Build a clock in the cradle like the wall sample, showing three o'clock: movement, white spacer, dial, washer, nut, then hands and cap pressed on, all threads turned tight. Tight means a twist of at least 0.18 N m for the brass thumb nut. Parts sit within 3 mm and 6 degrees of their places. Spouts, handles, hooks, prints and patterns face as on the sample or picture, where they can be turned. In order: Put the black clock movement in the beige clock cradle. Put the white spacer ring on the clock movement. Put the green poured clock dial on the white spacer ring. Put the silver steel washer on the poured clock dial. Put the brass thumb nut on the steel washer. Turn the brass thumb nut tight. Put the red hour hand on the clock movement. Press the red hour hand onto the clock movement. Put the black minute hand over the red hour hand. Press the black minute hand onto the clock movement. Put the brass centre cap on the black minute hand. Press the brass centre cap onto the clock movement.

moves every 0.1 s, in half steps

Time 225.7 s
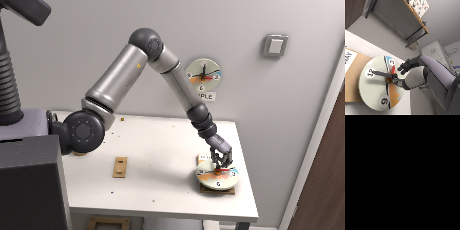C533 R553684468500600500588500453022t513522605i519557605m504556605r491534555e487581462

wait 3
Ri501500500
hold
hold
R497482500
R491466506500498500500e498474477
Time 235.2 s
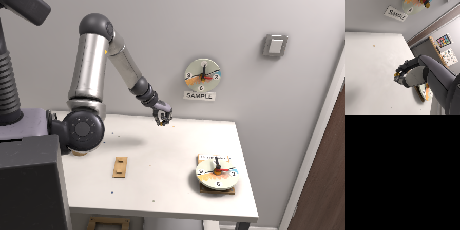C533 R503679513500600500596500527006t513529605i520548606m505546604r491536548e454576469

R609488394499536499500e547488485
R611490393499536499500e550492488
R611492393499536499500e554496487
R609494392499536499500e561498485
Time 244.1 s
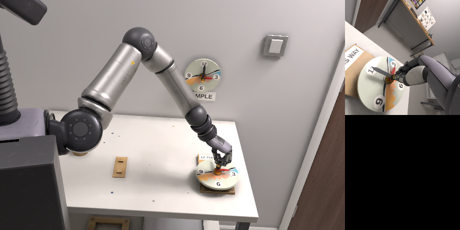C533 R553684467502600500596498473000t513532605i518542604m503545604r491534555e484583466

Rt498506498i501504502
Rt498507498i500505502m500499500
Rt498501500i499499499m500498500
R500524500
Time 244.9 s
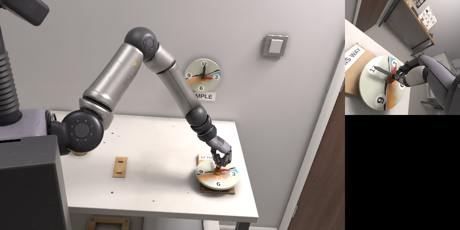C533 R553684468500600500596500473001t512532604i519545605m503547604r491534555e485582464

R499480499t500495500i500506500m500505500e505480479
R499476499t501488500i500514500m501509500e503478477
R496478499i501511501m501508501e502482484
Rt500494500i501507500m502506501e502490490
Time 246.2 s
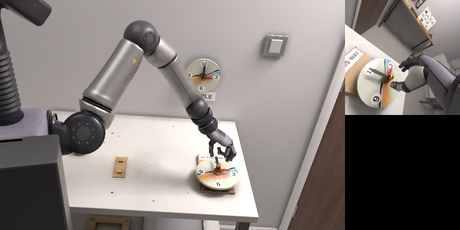C533 R552676468500600500596500473042t513512605i520567605m505567605r491534555e485575458

R476406487
R469404482t500499500m500501500e456438440
R471418484e451452458
R476440490e457468475
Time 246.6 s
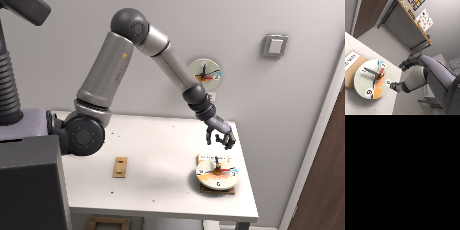C533 R548662465500600500596500473045t512511605i520568605m505568605r491534555e478565448

R486464494
hold
hold
hold
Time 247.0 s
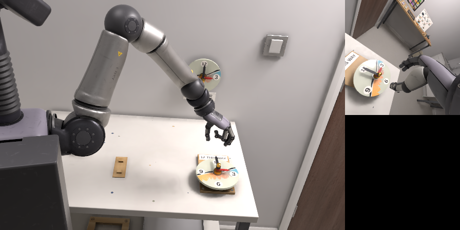C533 R547659465500600500596500473045t512511605i520568605m505568605r491534555e475563447

hold
hold
hold
hold
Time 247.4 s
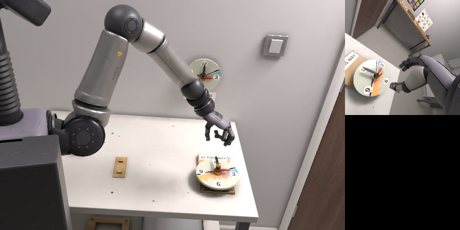C533 R547659465500600500596500473045t512511605i520568605m505568605r491534555e475563447

hold
hold
hold
hold
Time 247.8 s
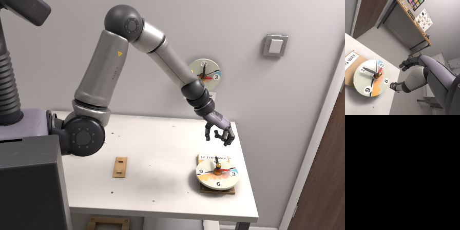C533 R547659465500600500596500473045t512511605i520568605m505568605r491534555e475563447

done
